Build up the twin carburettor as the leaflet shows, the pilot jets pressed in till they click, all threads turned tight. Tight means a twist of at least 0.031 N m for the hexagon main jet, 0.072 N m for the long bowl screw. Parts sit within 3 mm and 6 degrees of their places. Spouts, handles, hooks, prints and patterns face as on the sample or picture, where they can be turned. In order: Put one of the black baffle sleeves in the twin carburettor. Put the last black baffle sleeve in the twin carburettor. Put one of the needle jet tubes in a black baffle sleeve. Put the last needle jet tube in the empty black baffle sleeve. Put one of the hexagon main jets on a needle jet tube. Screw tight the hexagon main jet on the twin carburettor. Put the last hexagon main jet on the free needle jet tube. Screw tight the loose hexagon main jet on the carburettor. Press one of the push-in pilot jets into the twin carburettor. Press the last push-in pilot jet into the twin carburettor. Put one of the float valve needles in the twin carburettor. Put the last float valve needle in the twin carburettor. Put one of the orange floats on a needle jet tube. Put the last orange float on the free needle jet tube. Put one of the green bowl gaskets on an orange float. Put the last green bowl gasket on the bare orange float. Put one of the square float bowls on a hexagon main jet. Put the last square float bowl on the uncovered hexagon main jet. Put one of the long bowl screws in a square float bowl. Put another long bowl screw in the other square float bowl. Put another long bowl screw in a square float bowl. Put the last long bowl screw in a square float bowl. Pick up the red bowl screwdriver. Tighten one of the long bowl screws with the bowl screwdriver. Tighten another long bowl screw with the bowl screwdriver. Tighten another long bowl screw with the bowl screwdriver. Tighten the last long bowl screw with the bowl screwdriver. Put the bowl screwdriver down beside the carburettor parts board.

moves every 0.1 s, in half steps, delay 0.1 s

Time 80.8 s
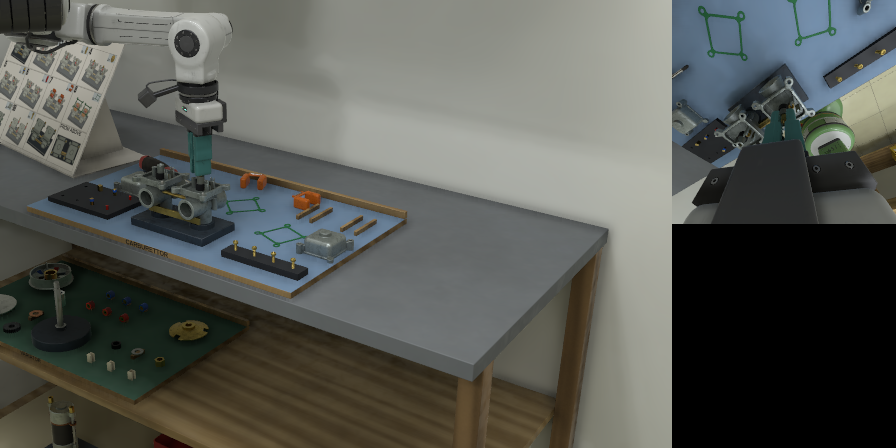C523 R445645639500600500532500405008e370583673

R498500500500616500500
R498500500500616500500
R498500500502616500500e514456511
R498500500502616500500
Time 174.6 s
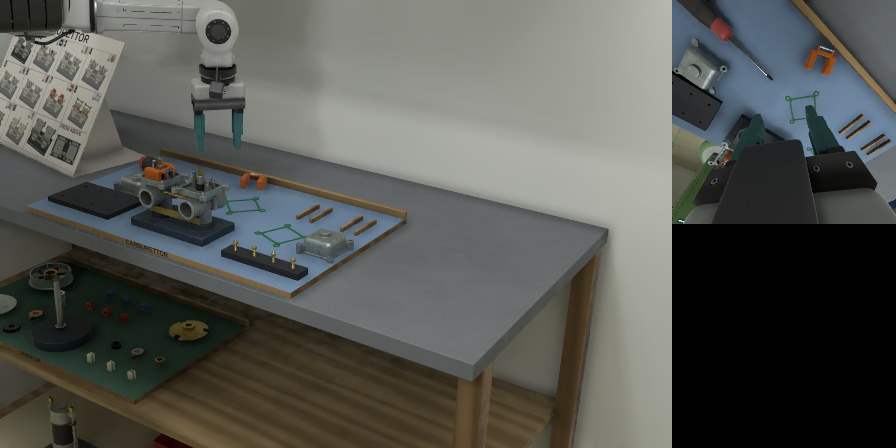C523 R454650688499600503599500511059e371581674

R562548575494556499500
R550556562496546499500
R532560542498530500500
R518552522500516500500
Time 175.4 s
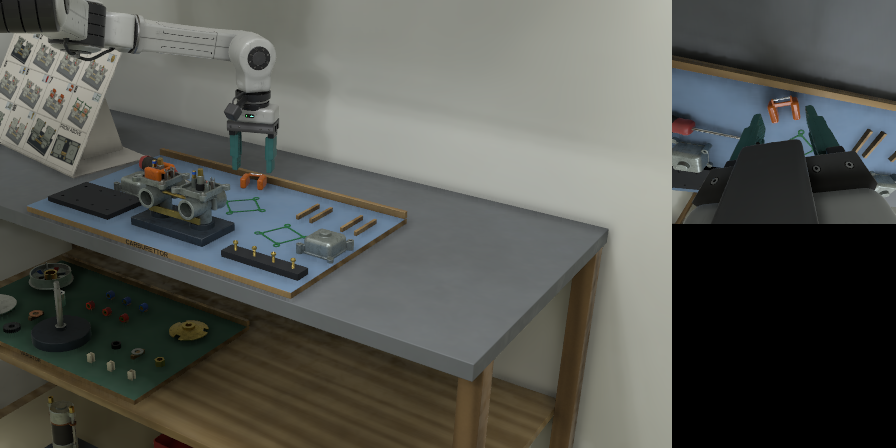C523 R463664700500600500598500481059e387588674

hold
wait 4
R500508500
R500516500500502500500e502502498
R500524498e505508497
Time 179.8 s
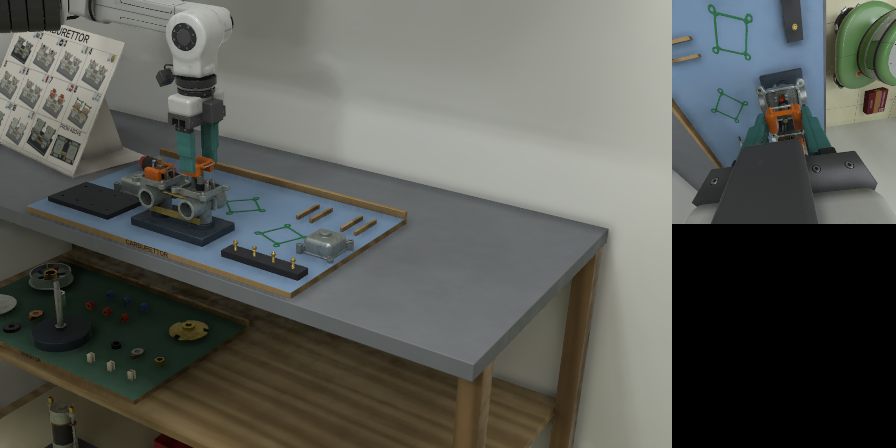C523 R445642639500600500445500416047e371573675

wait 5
R500500500
R500502500
hold
R500502500
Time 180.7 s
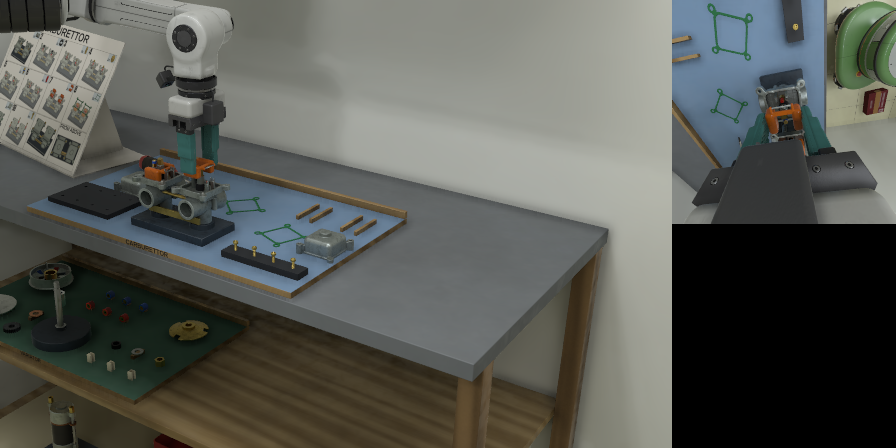C523 R445643640500600500445500416047e371573675

R500504500
R500508500
R500510500
R500510500
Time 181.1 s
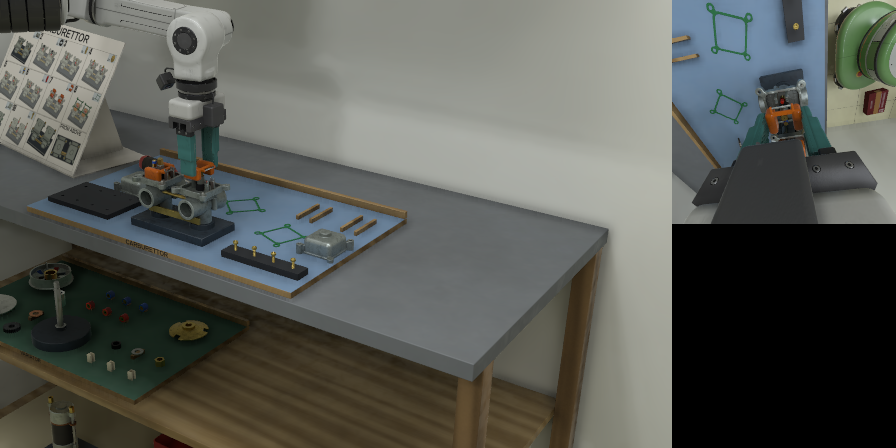C523 R445644640500600500445500416047e371574675

R500510500
R500510500
R500510498
R500510498
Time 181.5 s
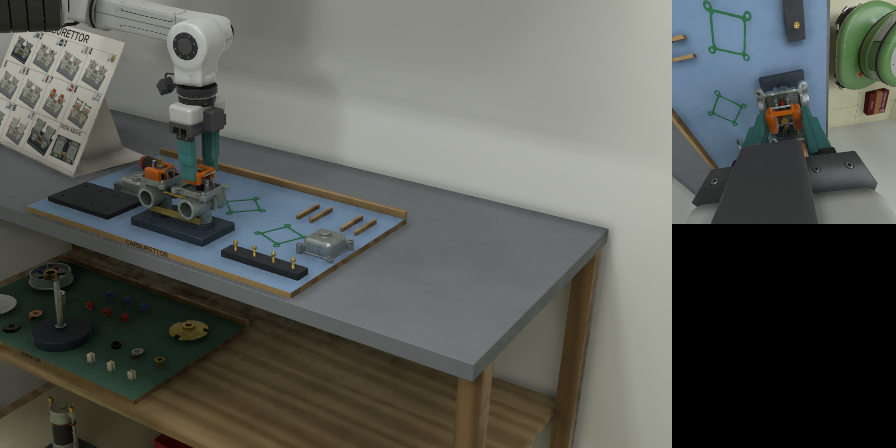C523 R445646640500600500445500416047e371576675

R500510500
R500510500
R500510500
R500506500
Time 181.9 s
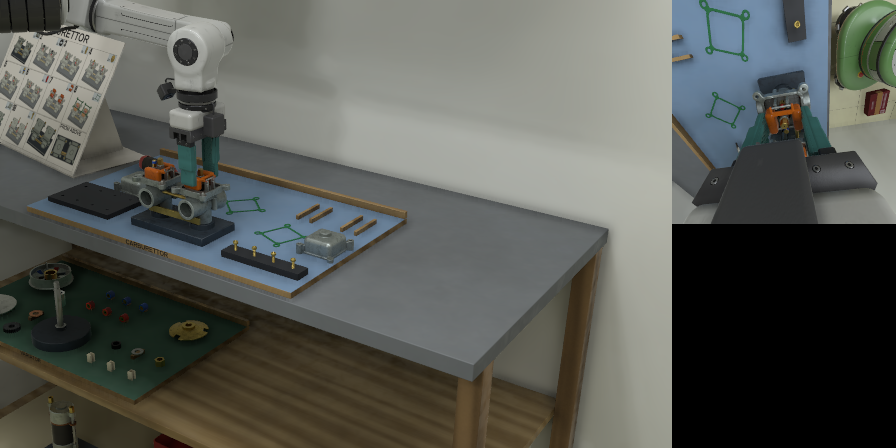C523 R445649640500600500445500416047e371577674

R500504500
hold
R500500500500500500497
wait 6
R500500500500500500507
hold
hold
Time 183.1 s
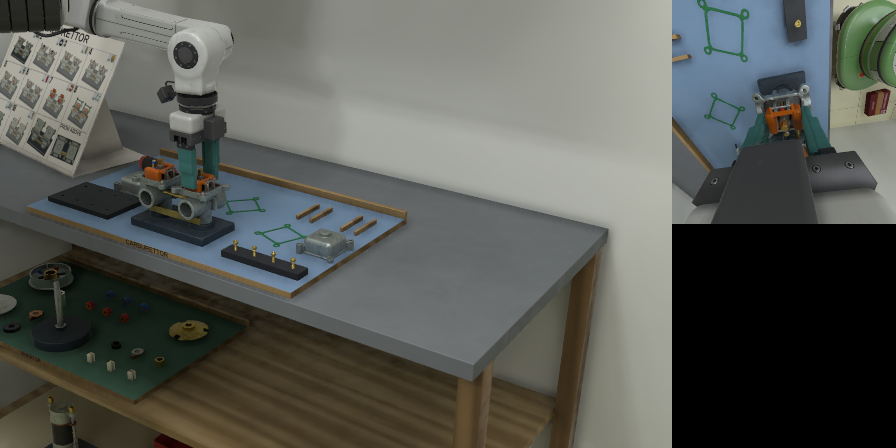C523 R445649640500600500445500416047e371577674

hold
hold
hold
R500492498
R500480498
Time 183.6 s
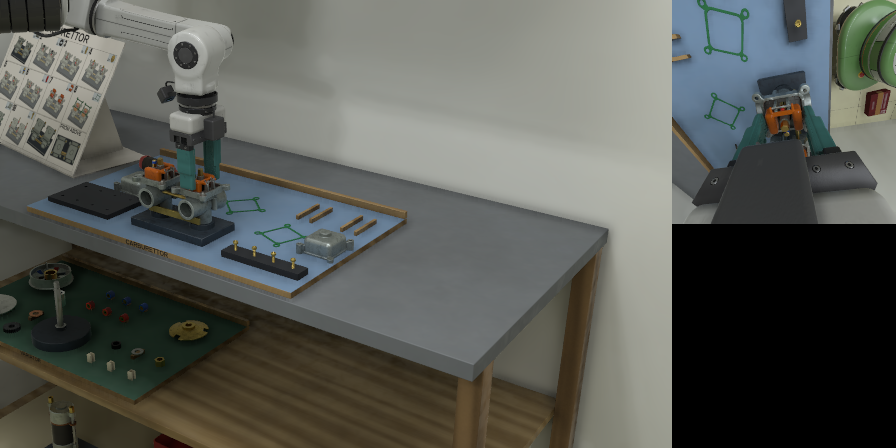C523 R445649640500600500445500416054e371577674

R504466499500502500500
R514454501500504500500
R533460499500510500515
R560482498500518500500
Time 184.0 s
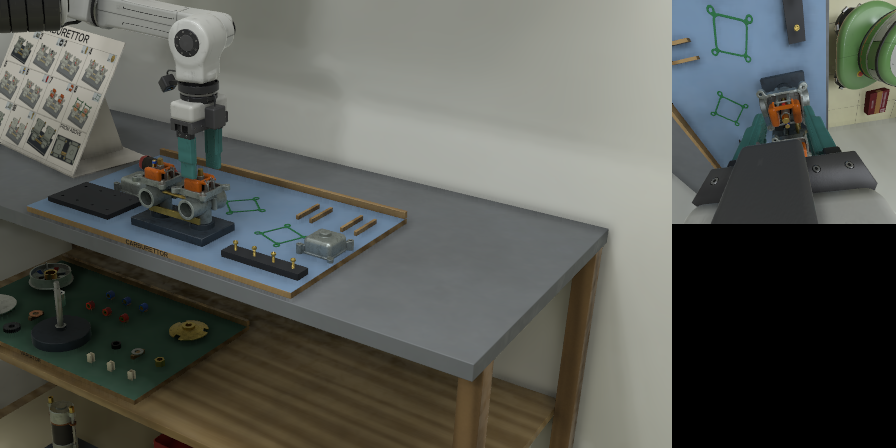C523 R448641640500600500442500418054e374573676

R580510499500524500500e587500512
R588530498500528500500
R590544499500528500500
R588552498500526500500
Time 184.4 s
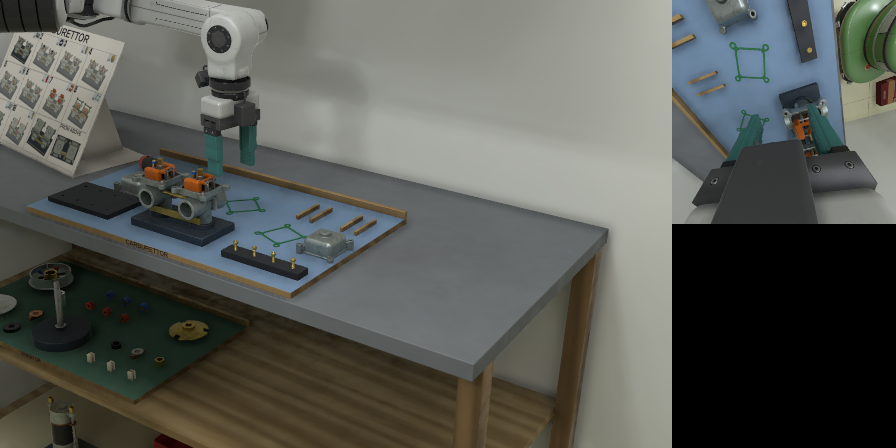C523 R464645640500600500430500429069e394575678

R578562498500524500500
R564574499500520498500
R543576499500514498500e542538484
R524568501e523532487
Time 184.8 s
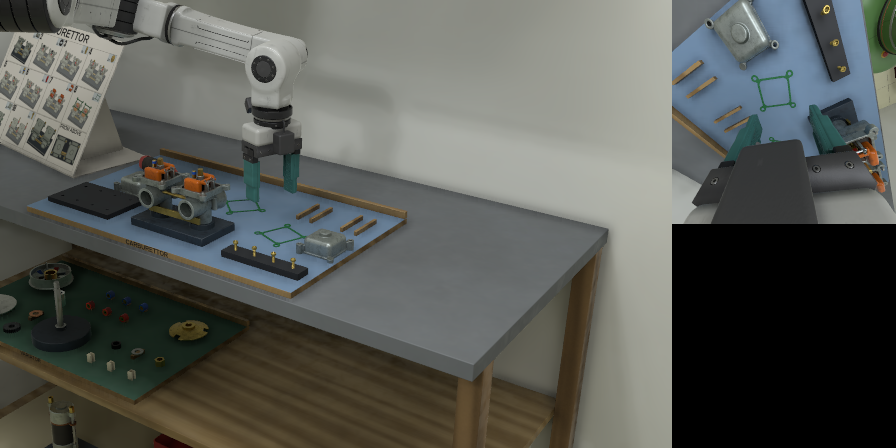C523 R480661639499600500419499442069e407583674

R510550500
R502530500
R498512500
hold
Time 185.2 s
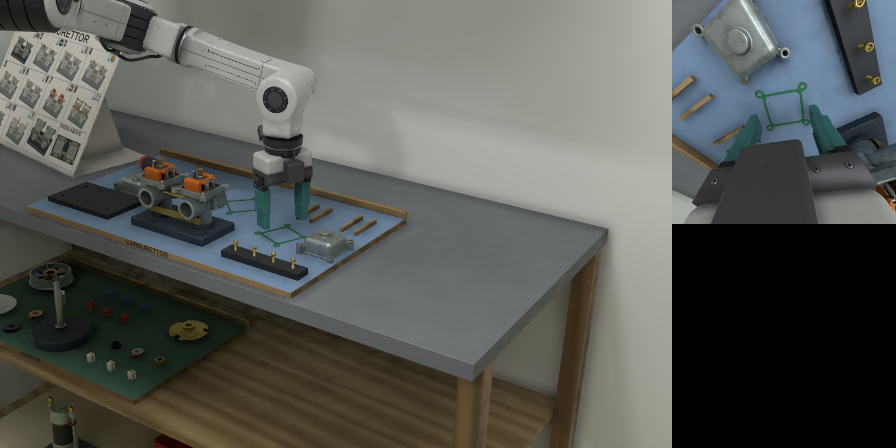C523 R481668639500600500418500442069e409587673

R500500500
hold
R500500500500502500500
hold
R500498500500500500500
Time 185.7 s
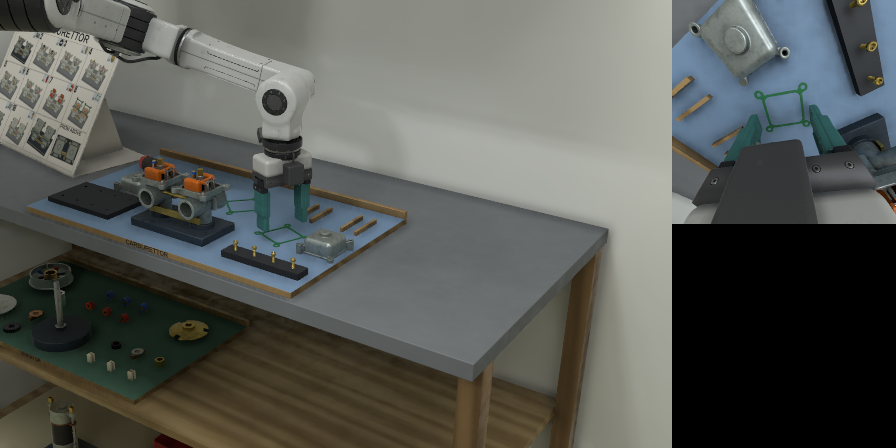C523 R481668639500600500418500443069e409587673

hold
hold
hold
R500514498
R500526498
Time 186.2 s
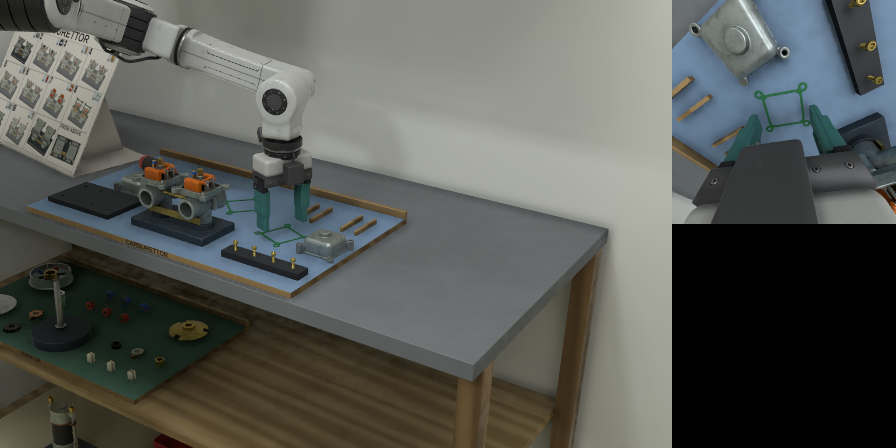C523 R481670639500600500418500443069e409588673

R498526498500498500500
R498518500
R500510500
hold
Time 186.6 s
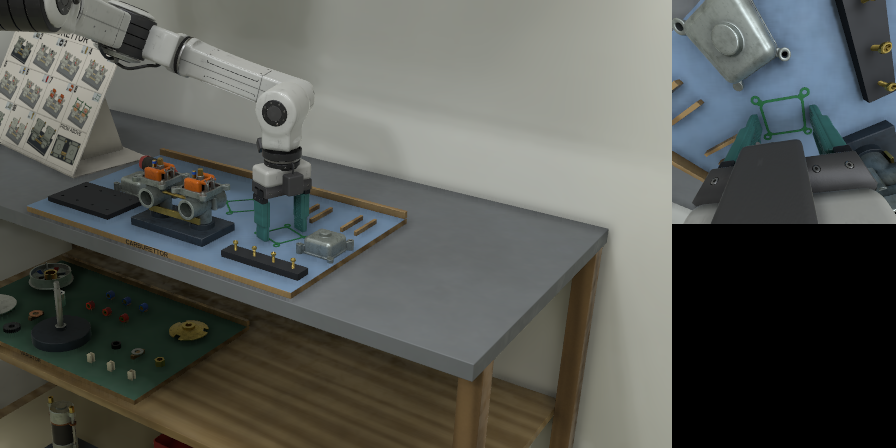C523 R481673639500600500419500442069e409590672

hold
R500500500500500500487
hold
hold
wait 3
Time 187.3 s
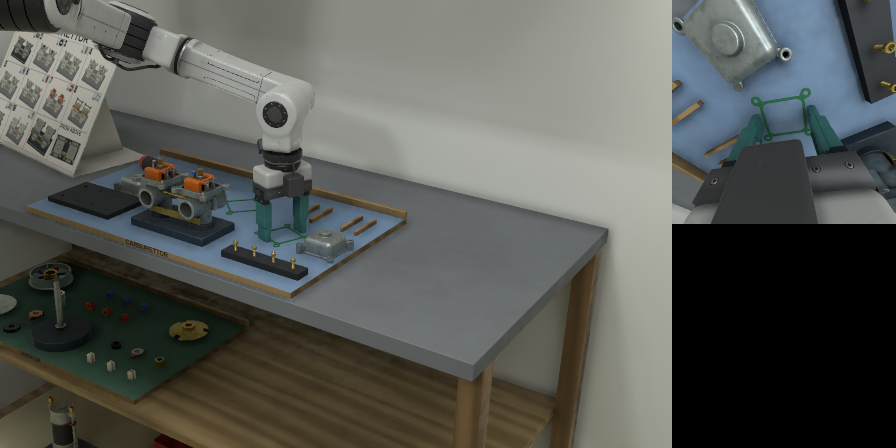C523 R481674639500600500419500442059e409591672

hold
hold
R498486500
R498470500
R500444500
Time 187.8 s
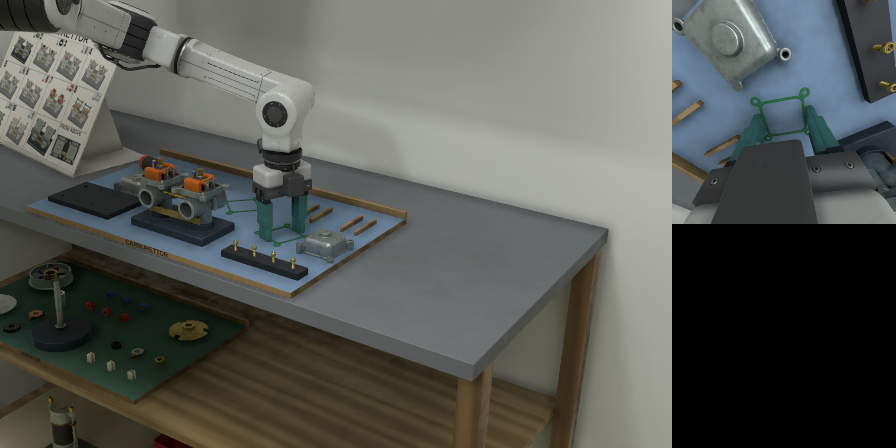C523 R481672639500600500419500442059e408589672

R500422498e499454516
R494404501500498500500e494440519
R484400501500496500500
R461410500500488500500
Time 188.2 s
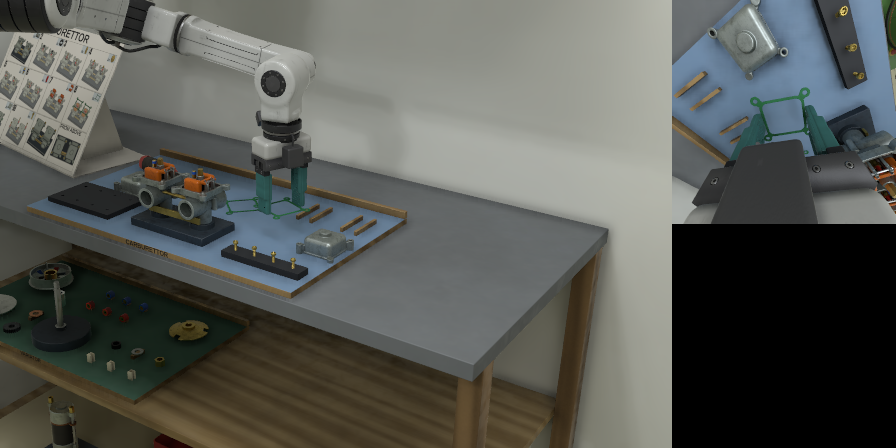C523 R480655639500600500419500441059e406578676

R437426499500482502500
R414450500500474502500
R403472502500470500500
R400490501500470500500e396492498
